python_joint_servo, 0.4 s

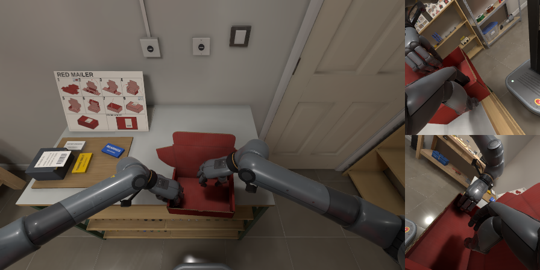R joints 20 48 -51 122 61 -54 -26, 413 -32 905, 2 7 -100, 12 99 7, 27, tips 16 25 124, 25 69 124, 6 69 125, -15 69 121. L joints 10 52 -46 117 71 -57 -53, 374 120 833, -1 0 -100, 7 100 0, 5, tips 16 -37 123, 25 -58 124, 6 -59 123, -14 -59 120. Torso joints 766. Base. Head 0 50. Camera 127 0 1517, 64 0 -76, 0 -100 0
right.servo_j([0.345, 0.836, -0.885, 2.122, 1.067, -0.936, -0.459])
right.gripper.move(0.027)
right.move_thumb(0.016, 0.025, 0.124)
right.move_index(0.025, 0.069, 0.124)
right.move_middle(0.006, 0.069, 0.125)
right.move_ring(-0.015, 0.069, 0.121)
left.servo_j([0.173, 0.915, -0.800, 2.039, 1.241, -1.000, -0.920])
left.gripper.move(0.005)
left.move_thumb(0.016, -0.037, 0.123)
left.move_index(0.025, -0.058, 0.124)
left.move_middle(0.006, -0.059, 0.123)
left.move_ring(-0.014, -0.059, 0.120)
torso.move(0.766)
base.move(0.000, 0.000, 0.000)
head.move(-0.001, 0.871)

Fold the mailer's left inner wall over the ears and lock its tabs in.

right.servo_j([0.169, 0.801, -0.824, 2.153, 0.973, -0.694, -0.412])
right.gripper.move(0.016)
right.move_thumb(0.017, 0.031, 0.124)
right.move_index(0.025, 0.064, 0.124)
right.move_middle(0.006, 0.063, 0.125)
right.move_ring(-0.015, 0.064, 0.121)
left.servo_j([0.172, 0.912, -0.802, 2.033, 1.240, -0.998, -0.923])
left.gripper.move(0.000)
left.move_thumb(0.018, -0.048, 0.120)
left.move_index(0.025, -0.052, 0.121)
left.move_middle(0.006, -0.056, 0.122)
left.move_ring(-0.014, -0.057, 0.119)
head.move(-0.003, 0.870)
